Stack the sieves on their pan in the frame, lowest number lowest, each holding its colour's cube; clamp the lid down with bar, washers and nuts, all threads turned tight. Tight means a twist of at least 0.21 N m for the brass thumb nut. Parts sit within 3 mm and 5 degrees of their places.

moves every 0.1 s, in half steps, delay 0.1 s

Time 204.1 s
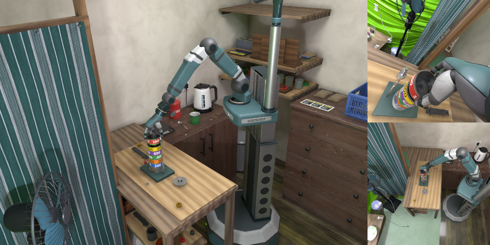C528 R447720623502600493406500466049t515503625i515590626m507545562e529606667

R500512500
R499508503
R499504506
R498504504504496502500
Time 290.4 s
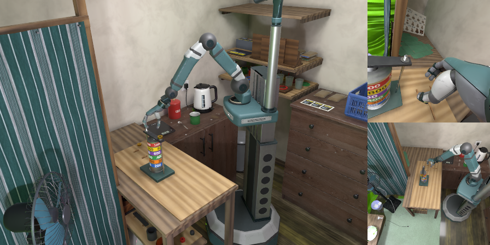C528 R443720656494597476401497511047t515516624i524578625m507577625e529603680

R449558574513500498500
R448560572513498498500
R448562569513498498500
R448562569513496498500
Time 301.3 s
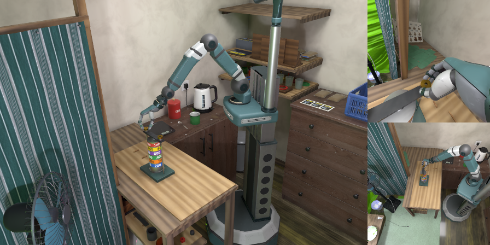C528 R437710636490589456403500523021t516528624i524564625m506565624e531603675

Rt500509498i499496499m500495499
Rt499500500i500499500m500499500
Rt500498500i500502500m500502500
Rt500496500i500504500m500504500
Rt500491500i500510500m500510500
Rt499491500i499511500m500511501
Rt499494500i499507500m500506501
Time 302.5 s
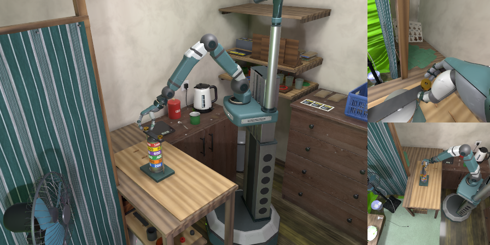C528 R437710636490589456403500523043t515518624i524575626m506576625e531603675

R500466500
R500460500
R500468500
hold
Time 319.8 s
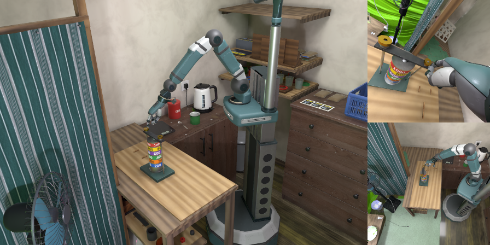C528 R452710648508600502405509471000t533578595i527608622m505540564e538598678

R509500489500498500500i502503499
R508500487500496500500i503504498
R506500484
R503500483500496500500i504504498
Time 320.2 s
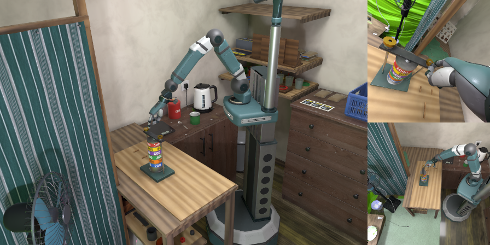C528 R454710647508600502405509470000t533578595i527608622m505540564e539597678

R502500482500496500500
R499500481500496500500i505505498
R496500481500496500500i504506498
R493500483i504507497
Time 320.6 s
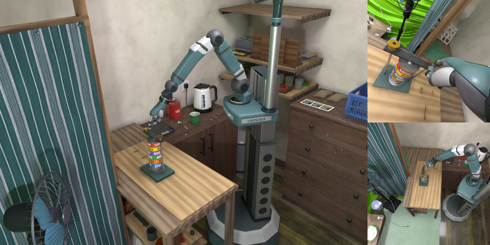C528 R455710644508600503406509468000t533578595i528606623m505540564e539597677

R490500482500496500500i504509496
R489500484
R499502498500500500500
R503500501
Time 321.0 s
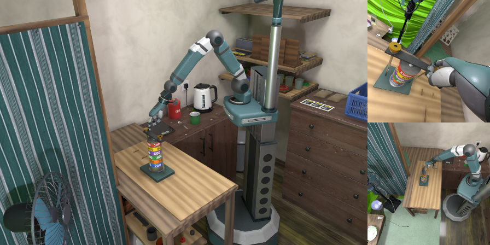C528 R454710642509600503406509467000t533578595i529603623m505540564e538598676

R500500500i503512496
Ri502511496
Ri500507497
Ri499505498
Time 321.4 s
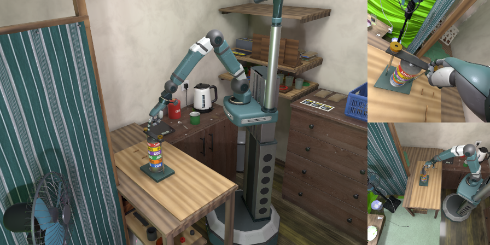C528 R454711642509600503406509467000t533578595i533614619m505540564e538598676

R500498500500500500500
R504486495500498500500i498503499
R509470489500496500500i497500500
R515460473500492500500i496496502
R520458452500490500500i498494503
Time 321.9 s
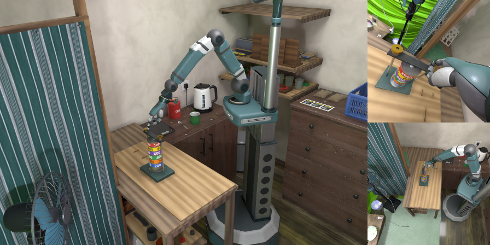C528 R455708641509600503407509465000t533578595i531617618m505540564e541597676

R522474434500486500500i499494502
R526498421500482500500
R531516421500482500500
R533524429500484500500
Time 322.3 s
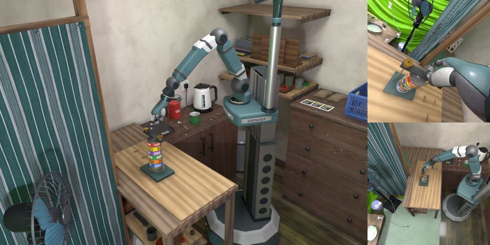C528 R459702631508600504410509458000t533578595i529611621m505540564e544596674

R528528452498488501500
R518530473
R509522489
hold
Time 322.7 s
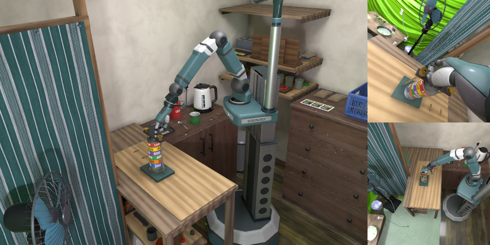C528 R465708618507600505415508449000t533578595i529610621m505540564e542598669

hold
hold
R504498517502502499500
R507500532502504499500
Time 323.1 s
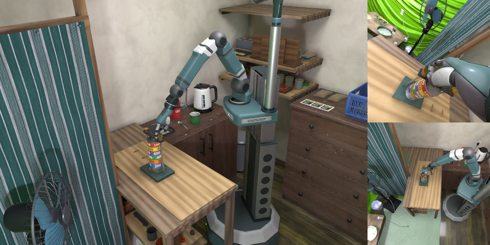C528 R465709618507600504415508449000t533578595i529610621m505540564e542598669

R515500536500504500500
R520500530500504500500
R526500521
R531500510502498499500
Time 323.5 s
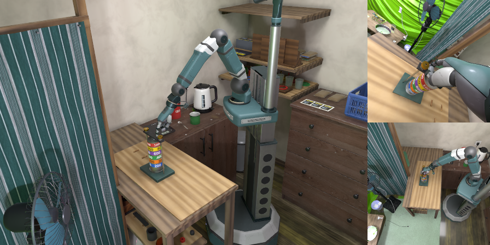C528 R467709623507600504413509451000t533578595i529614619m505540564e545596671

R532500497502494499500
R530500484500492500500i502495502
R521500471500492500500i503495502
R511502463500492500500
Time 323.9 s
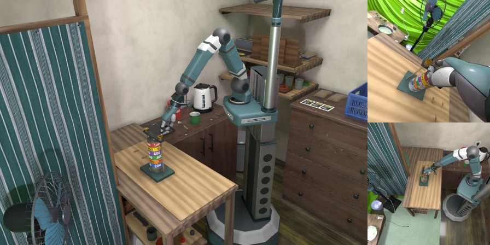C528 R473709625508600505414509449000t533578595i526609621m505540564e548594673

R495502465500494500500i502500500
R485500471500496500500i502502500
R476500480i501503499
R472500490500502500500i500504499
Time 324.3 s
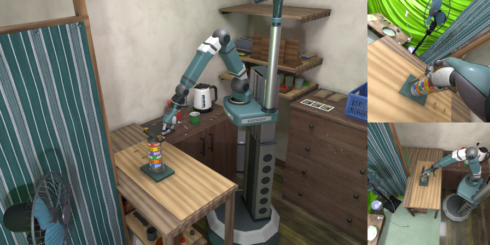C528 R473709618507600505416509446000t533578595i530606623m505540564e546596670

R469500504500506500500i499503499
R470500516500506500500i498504499
R479500529500508500500i498503499
R489500537500508500500i497502499
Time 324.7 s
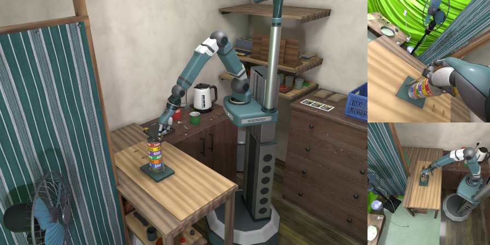C528 R468709617508600505416509447000t533578595i533608622m505540564e543597669

R504500538500508500500i496499500
R517500535i495496502
R525500526500502500500i496496502
R532500515500498500500i498495502
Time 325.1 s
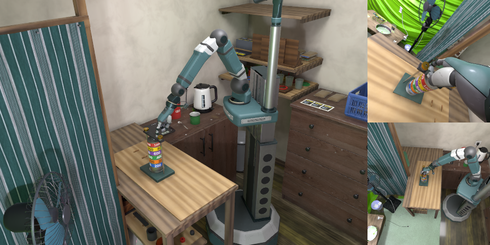C528 R467709623508600504413509451000t533578595i529616619m505540564e544596671

R532500497500496500500i500494503
R529500485500494500500i500493502
R521502474502492499500i502494502
R512502465502492499500i504496501
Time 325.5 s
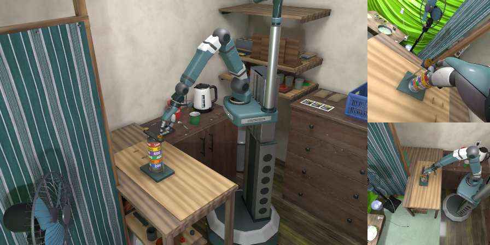C528 R473709624507600504414508450000t533578595i523610621m505540564e548594673

R498502465502494499500i503500500
R485500471500496500500i504504499
R475500478i504505499
R469500487500502500500i503506498
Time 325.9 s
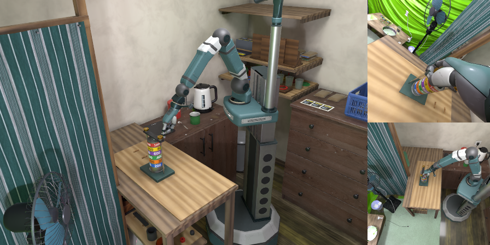C528 R473709618508600505416509446000t533578595i527601624m505540564e546596670

R468500503500506500500i501505498
R471500518498506501500i500507498
R477500530498508501500i500506498
R487500538500508500500i498504499
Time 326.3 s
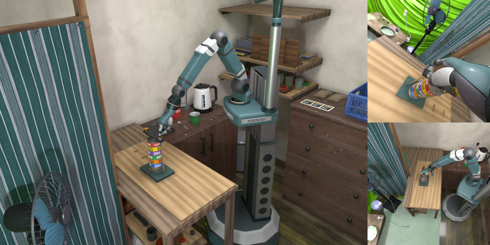C528 R468710617508600505416509447000t533578595i533609621m505540564e543597669

R502500538500508500500
R514500534i496499501
R525500526500502500500i495496502
R533500516i496494503
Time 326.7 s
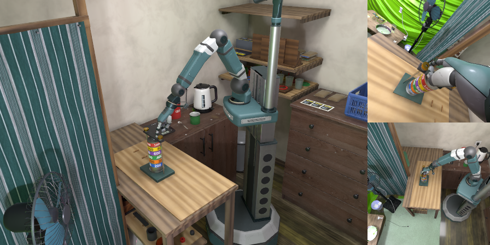C528 R467710623508600504413509451000t533578595i531619618m505540564e544596671

R533500499500496500500i498492503
R530500487502494499500i500492503
R521502474502492499500i501493503
R512502465502490499500i503494502
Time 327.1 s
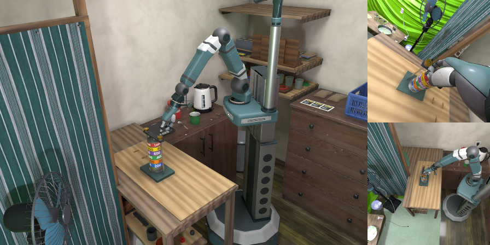C528 R473709625508600504414509450000t533578595i523612620m505540564e547595672

R500502461i504498501
R486502466500496500500i504501500
R474500476i504502500
R468502488500502500500i504503499
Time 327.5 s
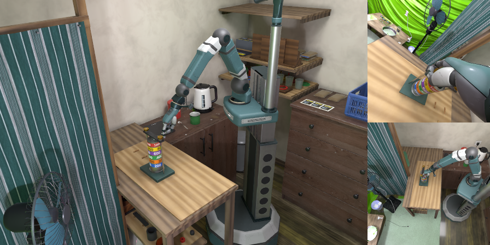C528 R473709618508600505416509446000t533578595i526600624m505540564e546596670

R468502503500504500500i503505499
R471500515500506500500i501507498
R478500517i500508498
R487500516i498506498
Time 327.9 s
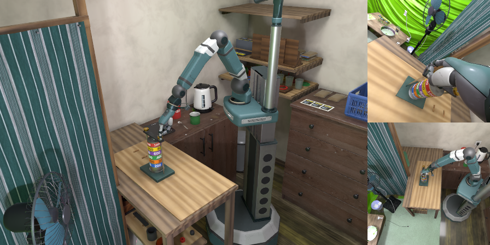C528 R469710616507600505416509446000t533578595i533603624m505540564e543597668

Ri498505498
Ri497504498
Ri496502499
R497500517500504500500i496500500
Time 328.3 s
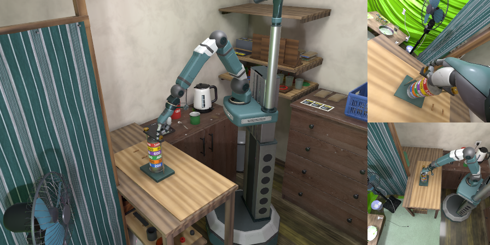C528 R467710618508600505415509448000t533578595i534613620m505540564e543598669

R496500527500506500500i495499500
R504498531500506500500i496499501
R515500529500504500500i497495502
R524500520i500495502
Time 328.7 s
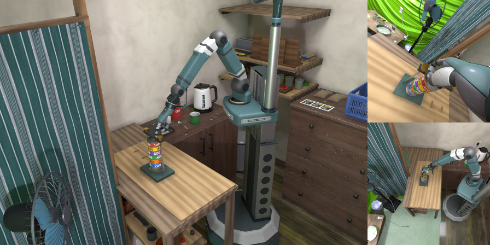C528 R466710622508600505414509450000t533578595i528615619m505540564e543597671

R530500511500498500500i501496502
R529498497500496500500i502498501
R526500485500494500500
R520500472500492500500
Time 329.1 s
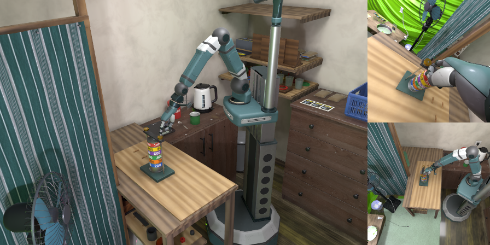C528 R471710625507600504414509451000t533578595i526611621m505540564e547595672

R511502463502492499500
R497502463502494499500i504502499
R483500468500496500500i504504499
R474500476i503505498
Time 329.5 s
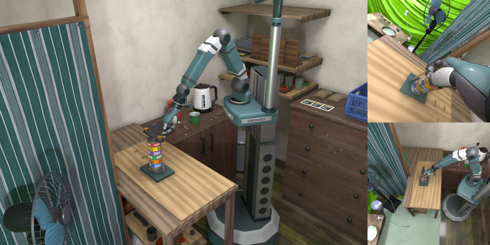C528 R474710620508600505416509447000t533578595i528605623m505540564e547595671

R469500487500502500500i502506498
R468500503500504500500i500506498
R470500516500506500500i500506498
R479500526500508500500
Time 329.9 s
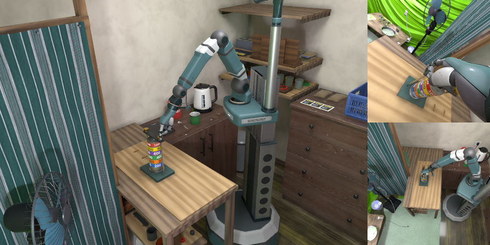C528 R469710617508600505416509447000t533578595i533609622m505540564e544597669

R489500534498508501500i498502499
R502500535500506500500i497498501
R513500533500504500500i496497501
R524500525i496496502
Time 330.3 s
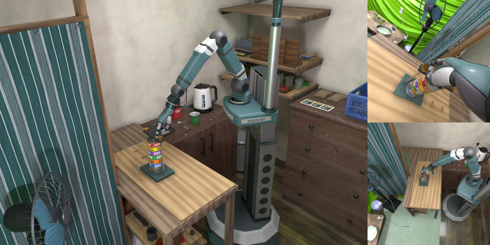C528 R467710622508600505414509450000t533578595i533618618m505540564e543597670

R532500515500498500500i497495502
R533500499500496500500i498493503
R529502485502494499500i500492503
R522504473502492499500i501493503
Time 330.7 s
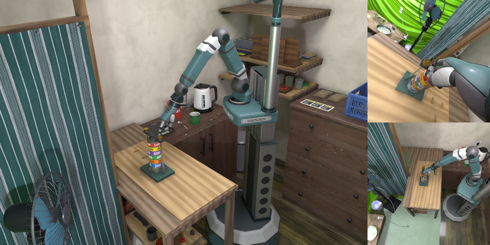C528 R472710625507600504414508450000t533578595i525617618m505540564e547595673

R513502462502490499500i503494503
R499502460i504496502
R486502466i504498501
R474502476i505503499
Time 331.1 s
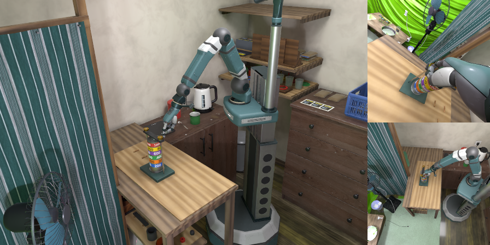C528 R474710620507600505416509447000t533578595i524602624m505540564e547595671

R468502485i505506498
R467502501500504500500i503507498
R470500513500506500500i501508498
R479500515i497506499
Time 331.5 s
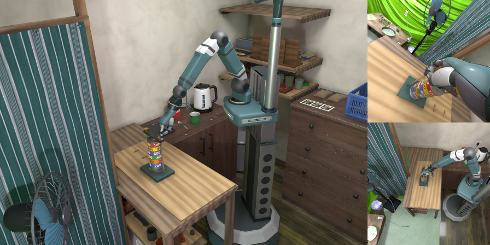C528 R470710616508600505416509446000t533578595i532601624m505540564e544597668

Ri495507498
R491500511i493505498
Ri494504499
Ri496501500
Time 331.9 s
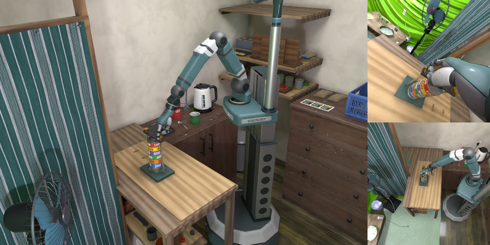C528 R467710618508600505415509447000t533578595i532612620m505540564e542598669

Ri497499501
Ri497497501
R499500506i498496501
Ri498496501
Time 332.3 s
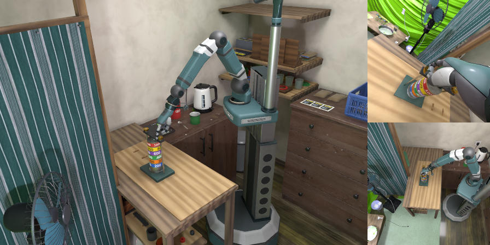C528 R466710618508600505415509448000t533578595i529615620m505540564e542598669

Ri499495502
Ri500496502
Ri501495502
R501500504i501494502
R500500507500502500500i501493502
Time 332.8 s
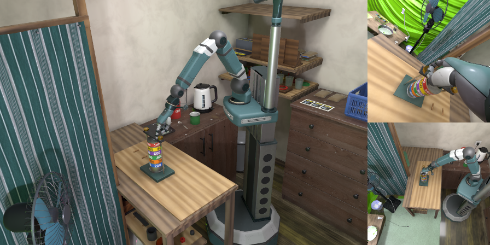C528 R466710619508600505415509448000t533578595i528613620m505540564e542598669

R501500512i500493503
R502500513500502500500i500493503
R503500515500502500500i500493503
R505500514500502500500i500492503
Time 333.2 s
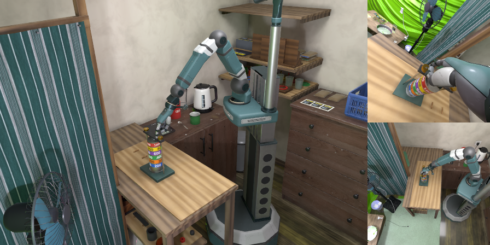C528 R466710621507600505414509450000t533578595i529613620m505540564e543597670

R506500515
R507500514502502499500i499491503
R512500514
R511500509i500494502
